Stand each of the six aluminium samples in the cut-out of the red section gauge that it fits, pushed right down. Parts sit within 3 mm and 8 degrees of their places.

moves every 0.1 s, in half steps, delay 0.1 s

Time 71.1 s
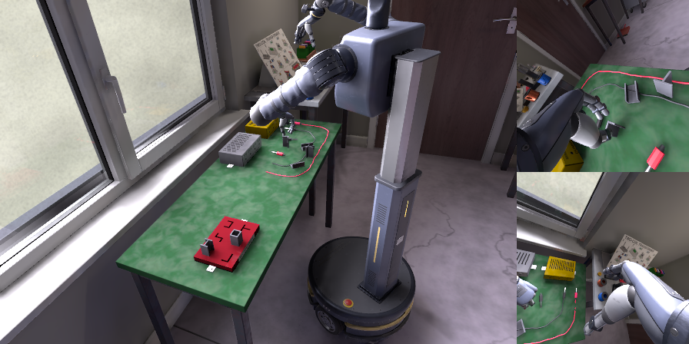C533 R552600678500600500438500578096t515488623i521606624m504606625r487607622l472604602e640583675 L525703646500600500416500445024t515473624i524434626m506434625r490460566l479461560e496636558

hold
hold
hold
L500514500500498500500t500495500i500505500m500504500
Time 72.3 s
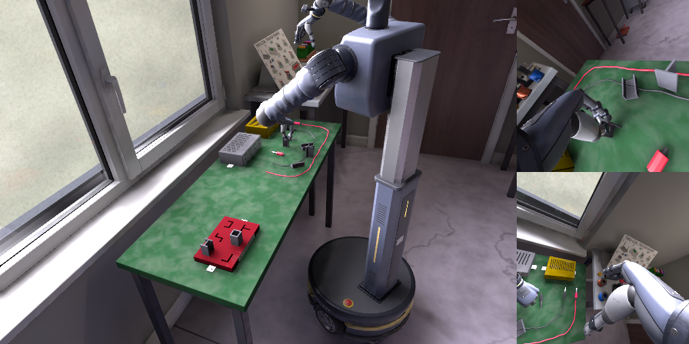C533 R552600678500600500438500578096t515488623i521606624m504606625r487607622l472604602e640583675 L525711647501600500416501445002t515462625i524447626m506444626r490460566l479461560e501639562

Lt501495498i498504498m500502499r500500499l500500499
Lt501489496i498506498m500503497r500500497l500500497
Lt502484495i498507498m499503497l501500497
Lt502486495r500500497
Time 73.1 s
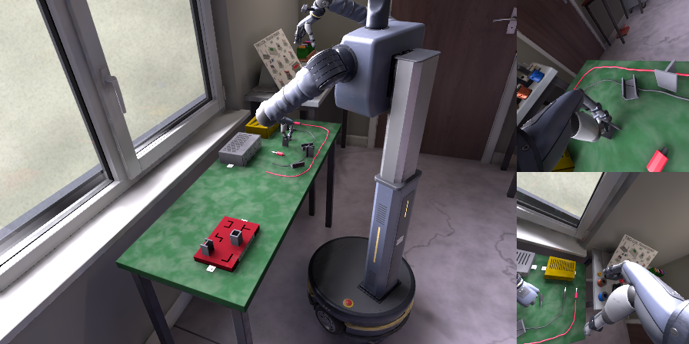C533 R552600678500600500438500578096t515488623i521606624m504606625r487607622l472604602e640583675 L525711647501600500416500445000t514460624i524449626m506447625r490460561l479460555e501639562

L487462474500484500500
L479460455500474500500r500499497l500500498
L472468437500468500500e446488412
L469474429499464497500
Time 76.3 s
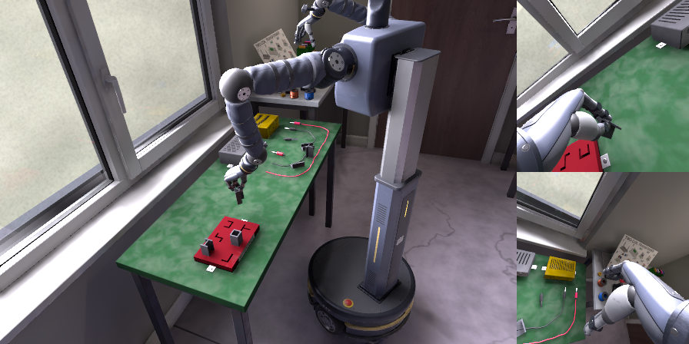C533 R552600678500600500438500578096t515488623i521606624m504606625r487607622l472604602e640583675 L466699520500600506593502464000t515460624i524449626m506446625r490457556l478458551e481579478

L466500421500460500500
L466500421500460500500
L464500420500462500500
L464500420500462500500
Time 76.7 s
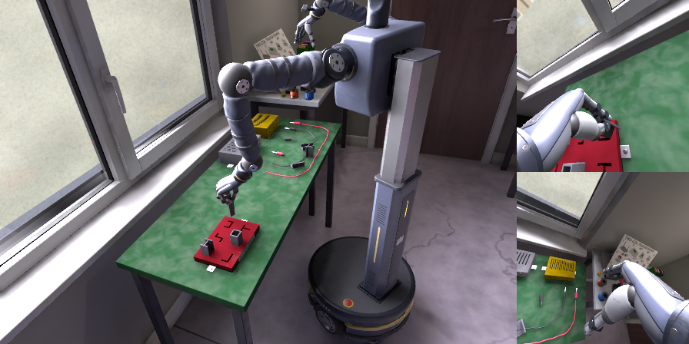C533 R552600678500600500438500578096t515488623i521606624m504606625r487607622l472604602e640583675 L459699505499600507599502490000t514460624i524449626m506446625r490457556l478458551e481576479

L466500421500462500500e516496479
L469500424500462500500e525500465
L472500432500466500500e520504472
L475502440499472502500e514502480
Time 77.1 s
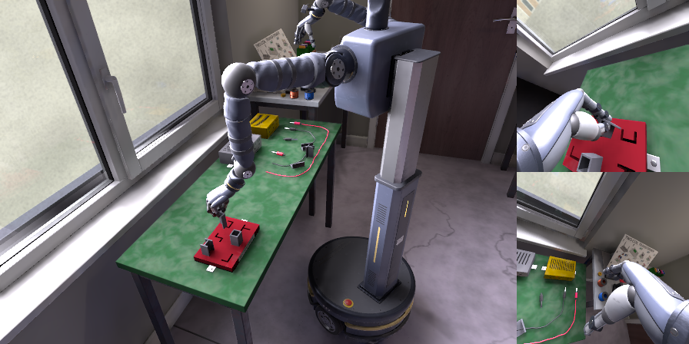C533 R552600678500600500438500578096t515488623i521606624m504606625r487607622l472604602e640584675 L450699486496600507598502522000t514460624i524449626m506446625r490457556l478458551e484575476

L483512461500480500500
L491520481500488500500
L497514492
L499504497
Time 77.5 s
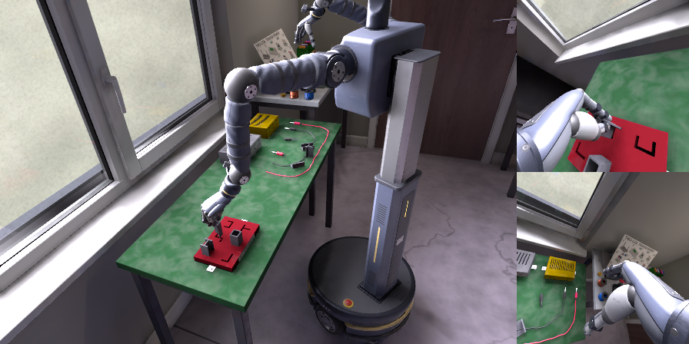C533 R552600678500600500438500578096t515488623i521606624m504606625r487607622l472604602e640584675 L447702479495600507594502534000t514460624i524449626m506446625r490457556l478458551e485577473

hold
hold
L500504500497496501500
L498510499496492500500
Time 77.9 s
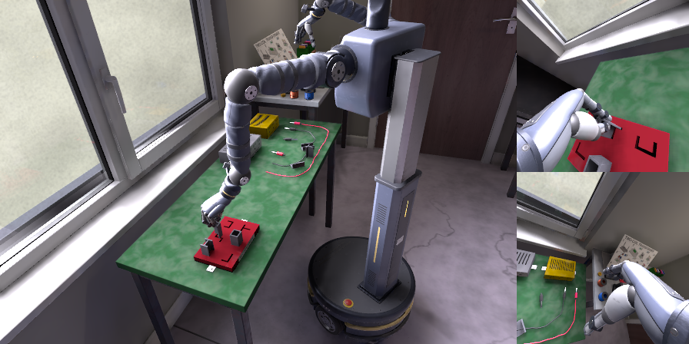C533 R552600678500600500438500578096t515488623i521606624m504606625r487607622l472604602e640584675 L447702478495600507594503534000t514460624i524449626m506446625r490457556l478458551e485578473

L499512497494492499500
L499510497496492500500
L498508499498494499500
L500506500
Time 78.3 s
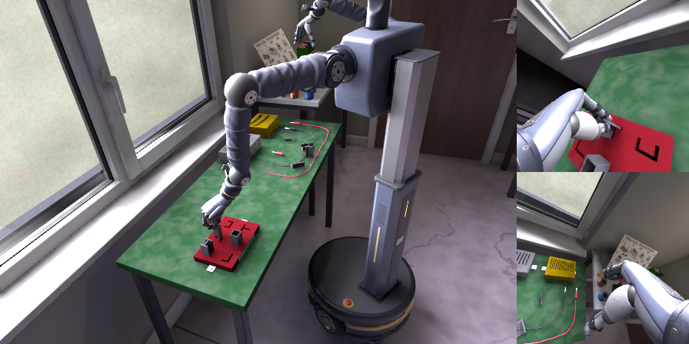C533 R552600678500600500438500578096t515488623i521606624m504606625r487607622l472604602e640584675 L447705478495600503592504540000t514460624i524449626m506446625r490457556l478458551e485581473

L500504500
L500504500
L500508500
L500510500
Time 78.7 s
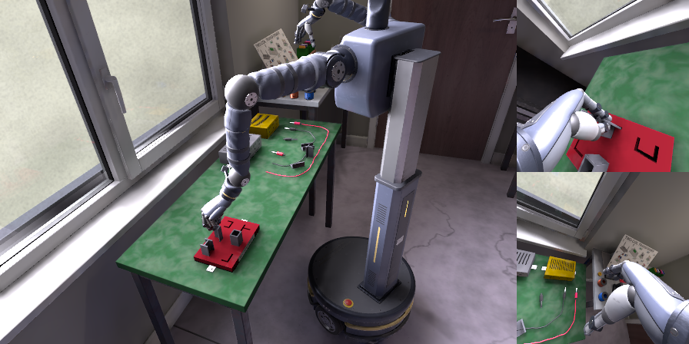C533 R552600678500600500438500578096t515488623i521606624m504606625r487607622l472604602e640584675 L447706478495600503591503540000t514460624i524449626m506446625r490457556l478458551e485582472

hold
hold
L502502501
hold
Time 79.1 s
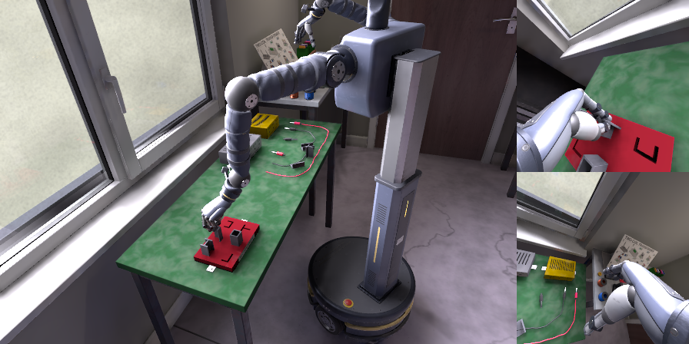C533 R552600678500600500438500578096t515488623i521606624m504606625r487607622l472604602e640584675 L447707478495600503591503540000t514460624i524449626m506446625r490457556l478458551e485583472

Lt504484494i497509496m500506497
L500506500t505477490i496513494m500509495
L500512500t505476489
L502516501i497514494m499510495
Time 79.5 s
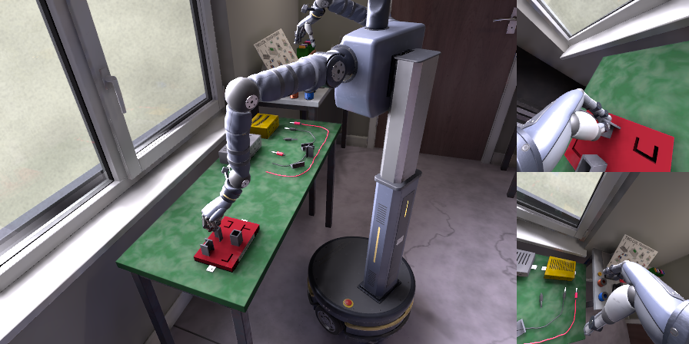C533 R552600678500600500438500578096t515488623i521606624m504606625r487607622l472604602e640584675 L446708478495600503591504540000t515459624i523448626m507446625r490457556l478458551e485584472

L502516501t504478490
L502516501
L502516501
L502512501
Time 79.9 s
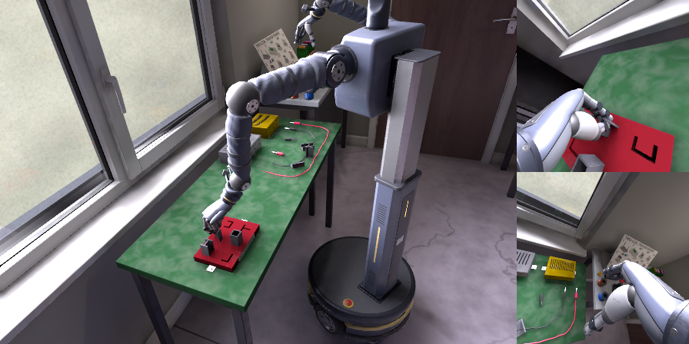C533 R552600678500600500438500578096t515488623i521606624m504606625r487607622l472604602e640584675 L447710478495600503591504540000t515458624i527450625m507446625r490457556l478458551e485587472

hold
hold
L500508500t503484493i495510496m499508496
L500504500t501494498i498503499m500503499
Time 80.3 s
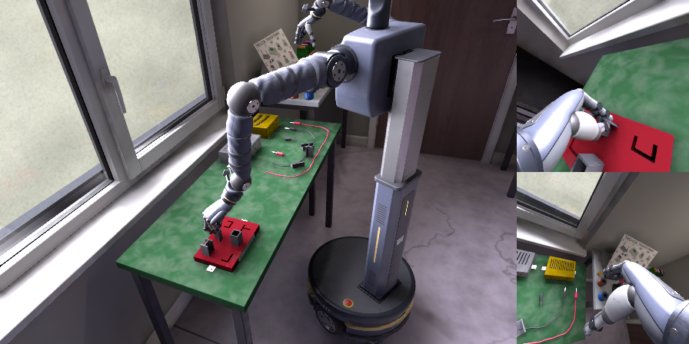C533 R553600678500600500438500578096t515488623i521606624m504606625r487607622l472604602e640584675 L447710478494600503591504540000t515458624i527450625m507446625r490457556l478458551e485587472

L500502500t500501500i500499500m500499500
L500500500t500502500i500497500m500498500
L502494501t500503500i500497500m500496500
L502484501t500504500i500496500m500496500
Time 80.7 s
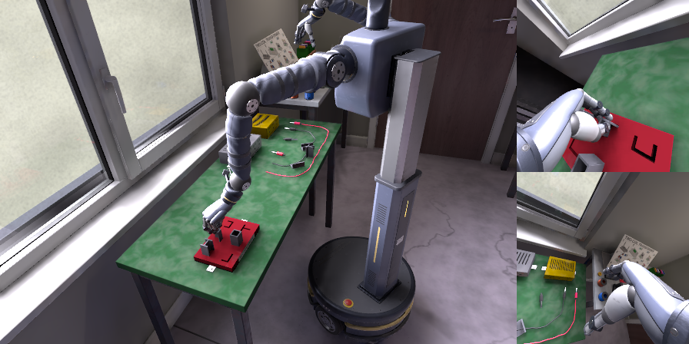C533 R552600678500600500438500578096t515488623i521606624m504606625r487607622l472604602e640584675 L447710478495600503591503540000t515461624i527448626m507444625r490457556l478458551e485587472

L500466500t500507500i500489500m500493500r500502504l500502504
L500456500t500505500i499492499m500496500r500501504l500501503
L502468501i498495499r500502507l501502506
Li498499500l501500503
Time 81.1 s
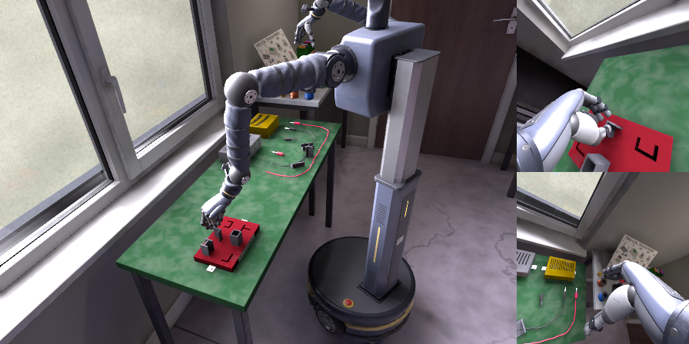C533 R552600678500600500438500578096t515488623i521606624m504606625r487607622l472604602e640584675 L447703478495600503591503540014t515467624i526439625m507438625r490459559l478460554e485580473

Lr500500503l500500503
L498502499r500500502l500500502
Li499500500r500500502
Lr500500502
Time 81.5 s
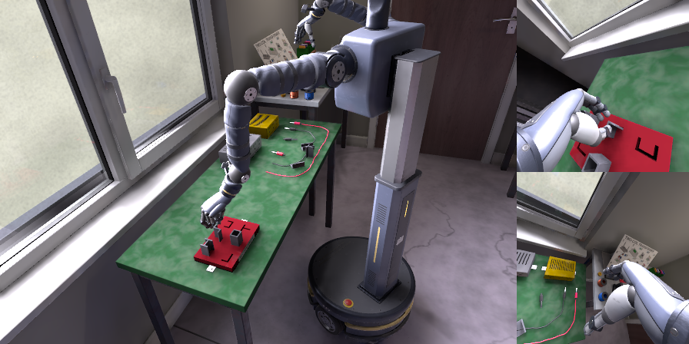C533 R552600678500600500438500578096t515488623i521606624m504606625r487607622l472604602e640584675 L447703478495600503591503540014t515467624i524438625m507438625r490459564l478460558e485579473

Lt500502501i499498501m499501500
Lt500511503i499487503m499507496
Lt500526503i497472503m498518476l500500501
Lt500536499i493464498m500516461
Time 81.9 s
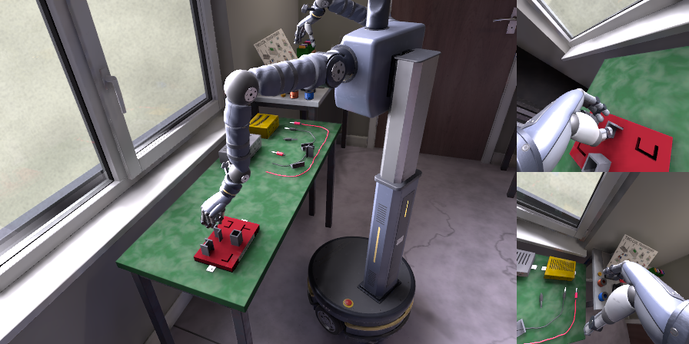C533 R552600678500600500438500578096t515488623i521606624m504606625r487607622l472604602e640584675 L447703478495600503591503540019t515471625i523434627m506440624r490459566l478460558e485579473

Lt501533496i494470495m500508463
Li497483496m500500477l501501501
Li497494498m501501490
Lt500503499m501501494
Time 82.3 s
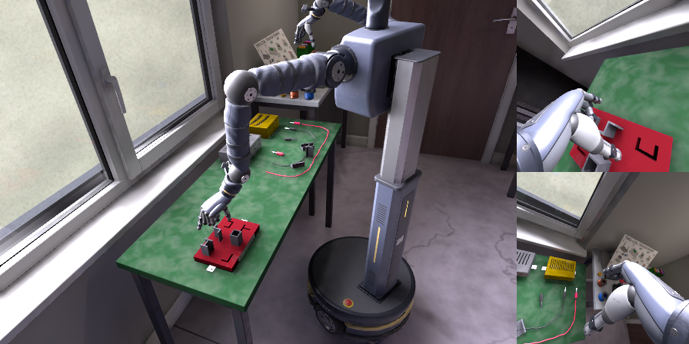C533 R552600678500600500438500578096t515488623i521606624m504606625r487607622l472604602e640584675 L447703478495600503591503540070t515510623i517395624m505456579r490459566l478461560e485579473

Lm501500496
Lt500494502i500502501
L508496510500502500500t500484502i500511502m500500499
L517492525500506500500t500484501i500511501
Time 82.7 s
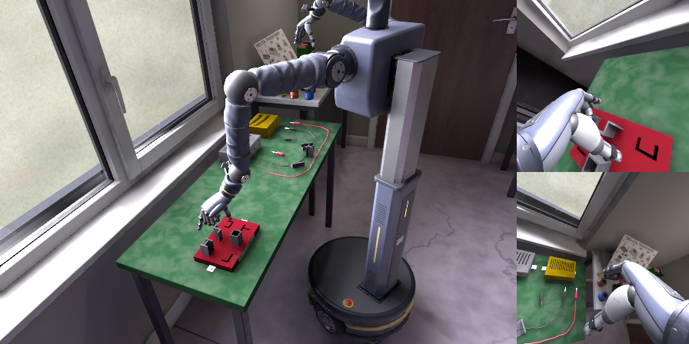C533 R552600678500600500438500578096t515488623i521606624m504606625r487607622l472604602e640584675 L447703478495600503591503540067t515509624i515397624m506456575r490459566l479461560e485579473

L530494545500510500500i500513500
L544498562498512499500t500491499i500510499
L554500575498516499500t500486500i500512500
L558500584500518500500t500486500i500513500
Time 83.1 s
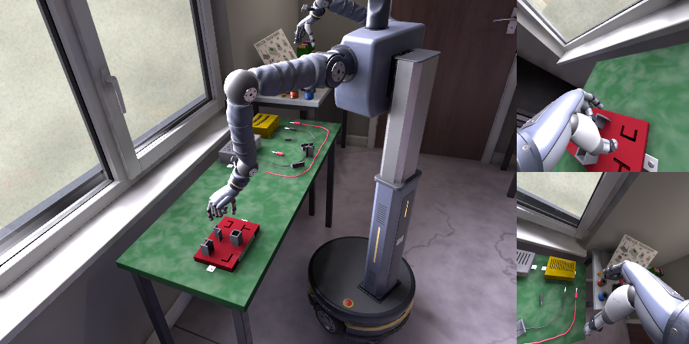C533 R552600678500600500438500578096t515488623i521606624m504606625r487607622l472604602e640584675 L455702489496600502594503533042t515492624i515413625m506457574r490459566l479461560e485579473

L561500587500518500500t500488500i500513500
L561500587501518498500t500491500i500512500
L561500587501518498500t500496500i500504500
L561500587500518500500t500497499i500505499m500500499l500500499
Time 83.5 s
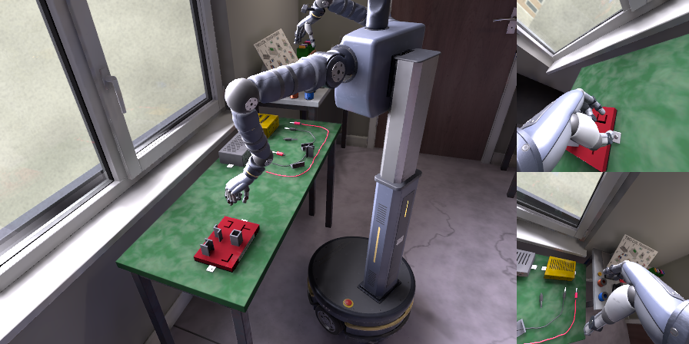C533 R552600678500600500438500578096t515488623i521606624m504606625r487607622l472604602e640584675 L468702508497600503598503520019t515477624i515429625m506457574r490459566l479461560e485585472

L562500585500518500500t500501500i500501500m499500500
L561500587501518498500t500498500i500502500m499500500
L561500587501518498500t500489498i501510498m500500498r500500498l500499499
L562500585498518499500t500497500i500503500m500500501r500501500l500500501
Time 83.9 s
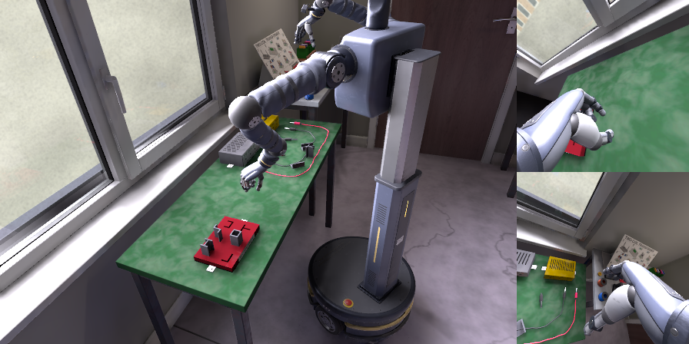C533 R552600678500600500438500578096t515488623i521606624m504606625r487607622l472604602e640584675 L482701527498600503600502506017t515476624i515431625m506457574r490459566l479461559e486597473

L559500586498518499500t500493499i500507499m501500500r500500499l501500500
L561500587500518500500t500504501i499497501m500500502r500500501l500500501
L561500587500518500500t500503501r500500501
L561500587500518500500e516586547
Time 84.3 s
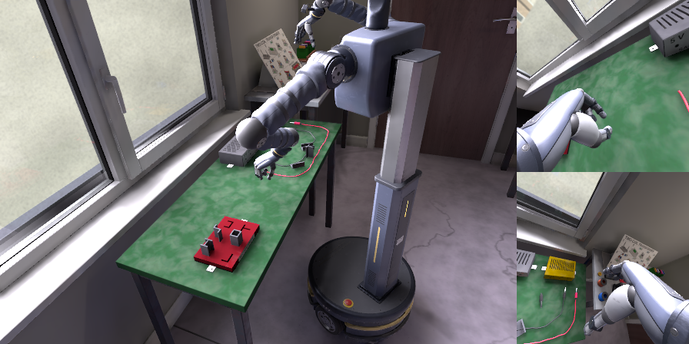C533 R552600678500600500438500578096t515488623i521606624m504606625r487607622l472604602e640584675 L496701546498600502600502493009t515471624i515436625m506457574r490460565l479461559e489616477

L561500587500518500500
L561500587500518500500
L562500585501518498500
L562500585499518497500e526568573
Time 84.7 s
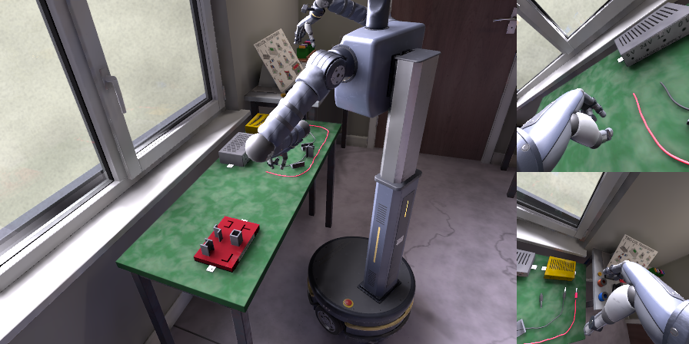C533 R552600678500600500438500578096t515488623i521606624m504606625r487607622l472604602e640584675 L507701562498600502598502481013t515473624i515434625m506457575r490460566l478461560e493635488

L562500585498518499500e526562582
L561498587500516500500e530556584
L561498587500516500500e534550584
L561500587500518500500e533542586
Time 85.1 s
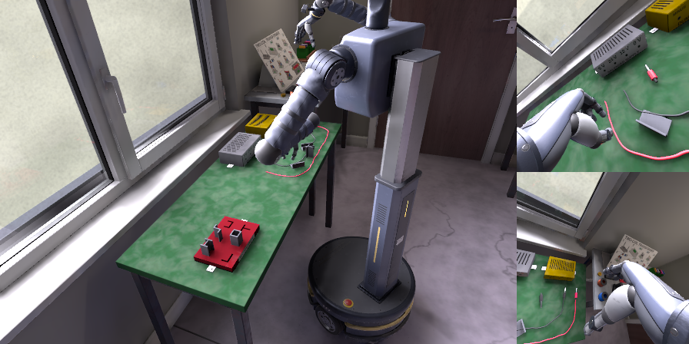C533 R552600678500600500438500578096t515488623i521606624m504606625r487607622l472604602e640584675 L523701583499600501594501467013t515473624i515434625m506457575r490460566l478461560e500649506

L561500587500518500500e533534586
L562500585498518499500e536526585
L562498585498518499500e539520584
L560500585501518498500e538514581
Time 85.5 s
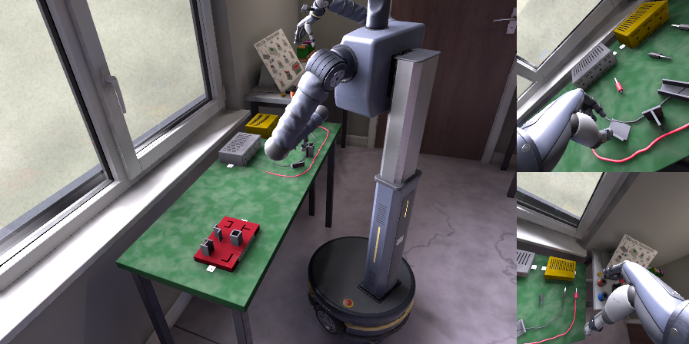C533 R552600678500600500438500578096t515488623i521606624m504606625r487607622l472604602e640584675 L537701602499600500589500454013t515473624i515434625m506457575r490460566l478461560e508657525

L555500578501516498500e535508573
L548500568500514500500e533502563
L537508550500512500500
L522518530
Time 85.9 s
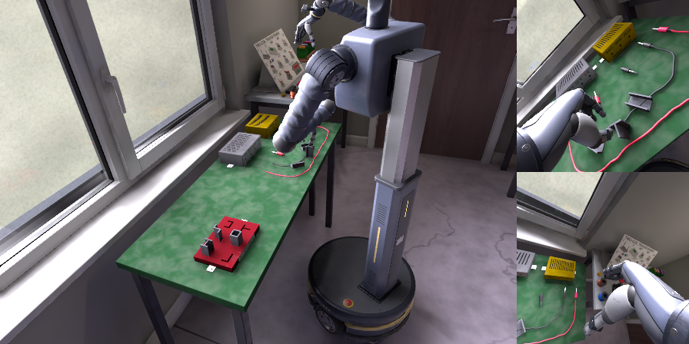C533 R552600678500600500438500578096t515488623i521606624m504606625r487607622l472604602e640584675 L548701618500600500583500444013t515473624i515434625m506457575r490460566l478461560e516659541

L508516512
hold
hold
hold
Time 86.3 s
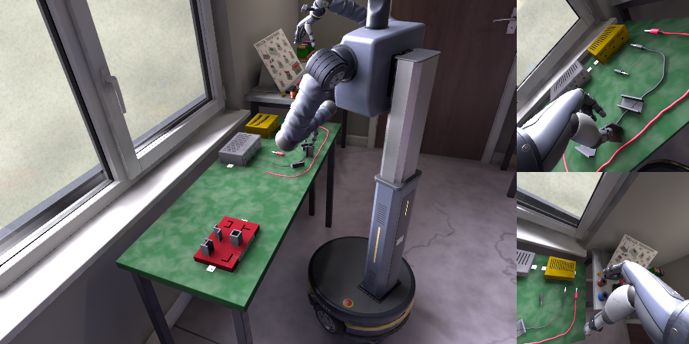C533 R552600678500600500438500578096t515488623i521606624m504606625r487607622l472604602e640584675 L550704621500600500582500443013t515473624i515434625m506457575r490460566l478461560e519659544

L500512500500502500500t500496500i500501500
L499524502500504500500t500494500i500504500
L497526501t500494500
L498524499t500495500i500504500
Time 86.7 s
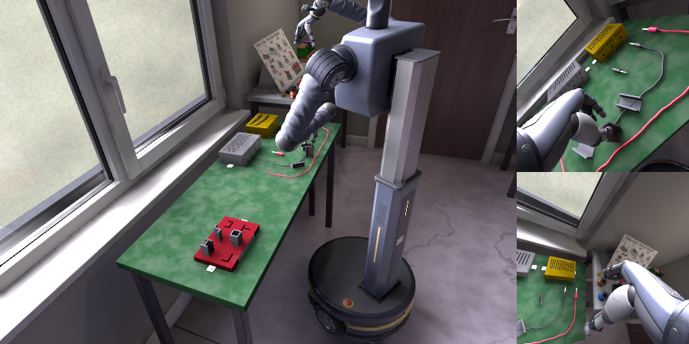C533 R552600678500600500438500578096t515488623i521606624m504606625r487607622l472604602e640584675 L550707621500600500581500441008t515469625i515436625m506457575r490460566l478461560e519660544

L499518497t500495500i500504500
L501512498t500495500i501504500
Lt500495500i501504500
Lt500495500i501504500
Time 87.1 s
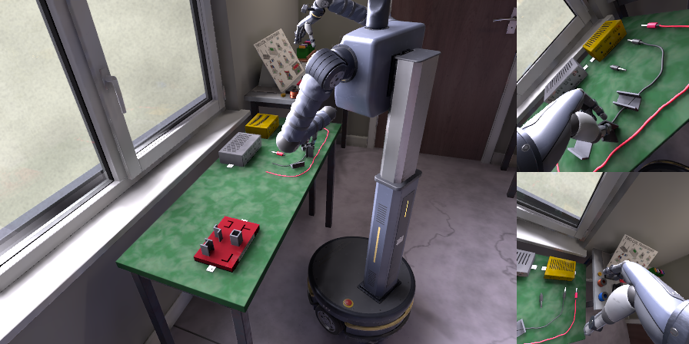C533 R552600678500600500438500578096t515488623i521606624m504606625r487607622l472604602e640584675 L550711621500600500581500441000t515463625i516440625m506457575r490460566l478461560e520660543

Lt500495500i500504500
Lt500496500i500504500
Lt500497499i500502499
Lt501493497i501506497m500500498r500500499l501500499
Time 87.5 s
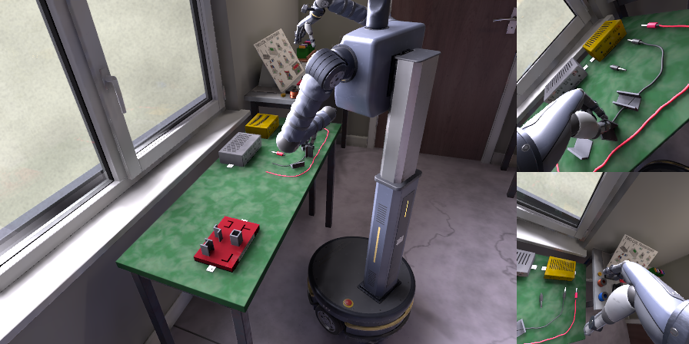C533 R552600678500600500438500578096t515488623i521606624m504606625r487607622l472604602e640584675 L550711621500600500581500441000t515460625i516443626m506457575r490460566l478461560e520660543

Lt501489495i502510496m500500497r500500497l501500497
Lt501488495i502511496m500500497
L500498500t501489496m500500497r500500497l501500497
L497484497m500500497r500500497l501500497
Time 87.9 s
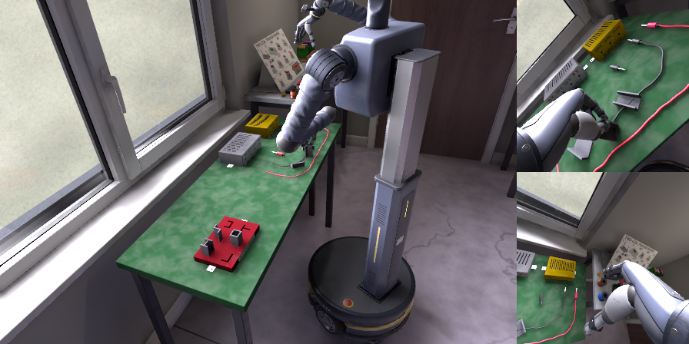C533 R552600678500600500438500578096t515488623i521606624m504606625r487607622l472604602e640584675 L550711621500600500581500441000t515458624i517444625m506457572r490460563l479461557e520660543

L493468490m500500497e484494497
L481460469500498500500m500500497r500500497l500500498e470492480
L468458444500496500500m500500497r500499497l500500498e460492458
L456466423500496500500e453490435
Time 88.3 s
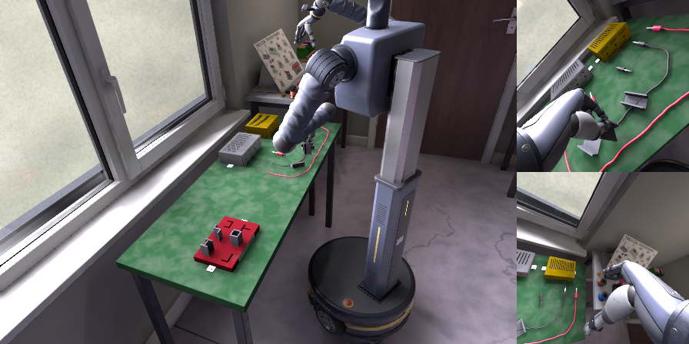C533 R552600678500600500438500578096t515488623i521606624m504606625r487607622l472604602e640584675 L548705618500600500581500442000t515458624i517444625m506456569r490460560l479461554e516659541

L450476411500496500500m500500497r500499498l500499498e450482418
L447486405500496500500e449474409
L445494404498496499500m500500497r500499498e451468405
L445498404498496499500e452460403
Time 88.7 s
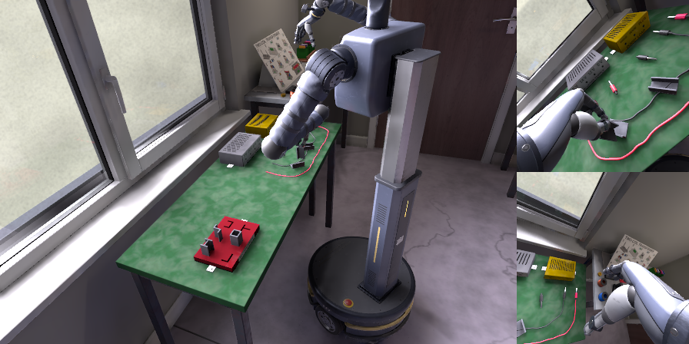C533 R552600678500600500438500578096t515488623i521606624m504606625r487607622l472604602e640584675 L536699597500600500583500445000t515458624i517444625m506456565r490459557l479460552e505655524

L445500404500494500500m500499498r499499499l500499499e456450403
L445502404e461440403
L445500404499496502500e462428406
L446500403497496501500r500498499e466418412
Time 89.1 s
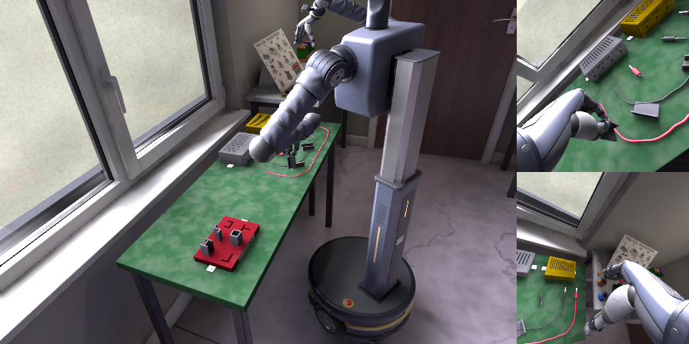C533 R552600678500600500438500578096t515488623i521606624m504606625r487607622l472604602e640584675 L523699576500600500585500447000t515458624i517444625m506455563r490458556l478459551e495644502

L446500403498496499500e470408416
L445500404498494499500e474402422
L445500404e480396434
L445500404500496500500e484390444
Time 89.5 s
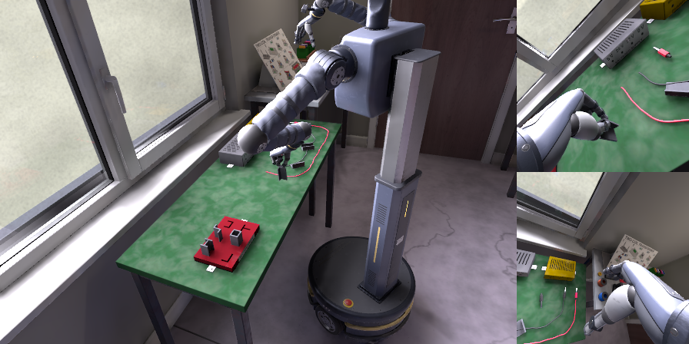C533 R552600678500600500438500578096t515488623i521606624m504606625r487607622l472604602e640584675 L511699555500600499587499451000t515458624i517444625m506455563r490457556l478459551e488625484

L445500404500496500500
L445500404499494502500
L445500404
L445500404500496500500
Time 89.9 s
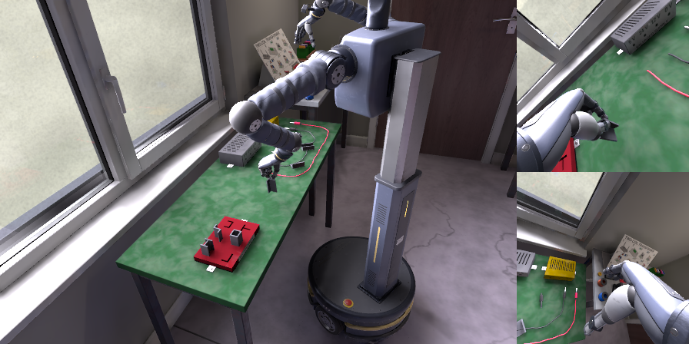C533 R552600678500600500438500578096t515488623i521606624m504606625r487607622l472604602e640584675 L499699534500600499589500454000t515458624i517444625m506455563r490457556l478459551e486601474

L445500404498496499500
L445500404498496499500
L445500404500494500500
L445500404500494500500
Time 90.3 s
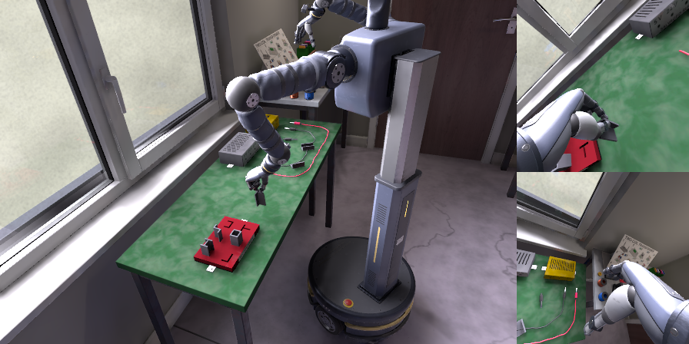C533 R552600678500600500438500578096t515488623i521606624m504606625r487607622l472604602e640584675 L486699514500600499590499456000t515458624i517444625m506455563r490457556l478459551e486583471

L447502408
L452504417500496500500
L459508431
L472516454499498502500
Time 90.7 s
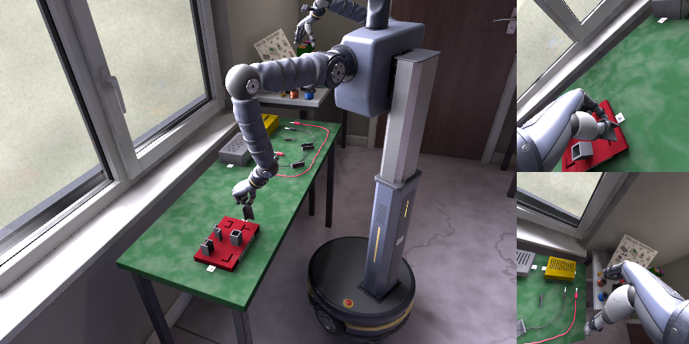C533 R552600678500600500438500578096t515488623i521606624m504606625r487607622l472604602e640584675 L475700495500600499591499459000t515458624i517444625m506455563r490457556l478459551e487575472

L487522476497498501500
L495516491
hold
hold
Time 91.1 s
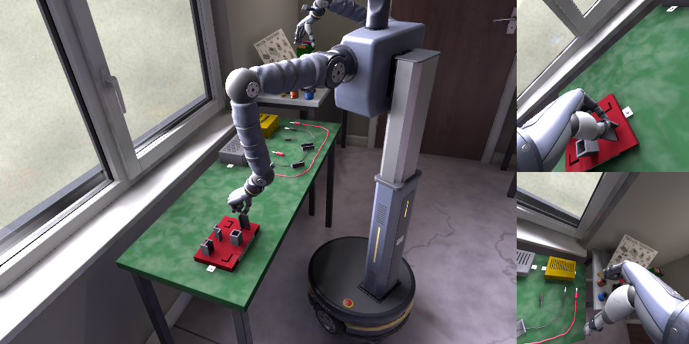C533 R552600678500600500438500578096t515488623i521606624m504606625r487607622l472604602e640584675 L472704490500600498592499460000t515458624i517444625m506455563r490457556l478459551e487577471

hold
hold
L501502498500496504500
L503504499501492507500
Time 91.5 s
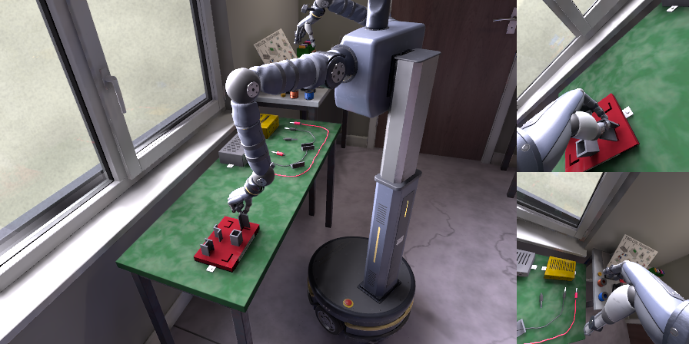C533 R552600678500600500438500578096t515488623i521606624m504606625r487607622l472604602e640584675 L472703490500600498592499460000t515458624i517444625m506455563r490457556l478459551e486577471

L504506500502490510500
L503506499500490509500t502490497
hold
L500504500
